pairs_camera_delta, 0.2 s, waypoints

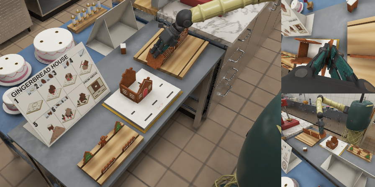R 77 -211 1396, -57 61 55, 64 -10 77, 7. Camera 1082, -1 -65 -76

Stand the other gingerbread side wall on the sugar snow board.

position x=-40 y=+70 z=+14 rotation rx=-3.4 ry=-8.3 rz=-4.8 grip=+1
